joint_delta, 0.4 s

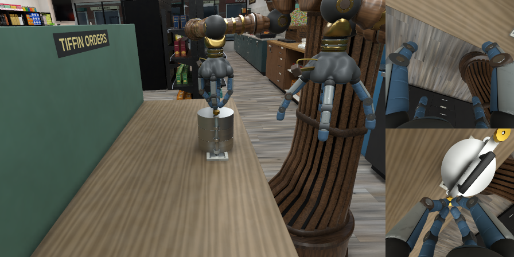R joints 7 88 -88 99 88 -92 -62, 562 163 237, 0 0 -100, -90 44 0, 11, tips 0 -15 179, 18 0 179, 0 16 179, -15 0 180. L joints 106 79 -78 133 90 -107 169, 377 539 278, 0 0 -100, 79 -61 0, 195, tips 0 110 179, 110 0 179, 0 -110 179, -110 0 179. Torso joints 347. Base. Camera 863 1109 537, -19 -91 -38, -97 23 -5

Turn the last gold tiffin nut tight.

R500511492502507508068493t500504499i495500499m500495499r504500498 L498506509499510497503500 T492 B500500500
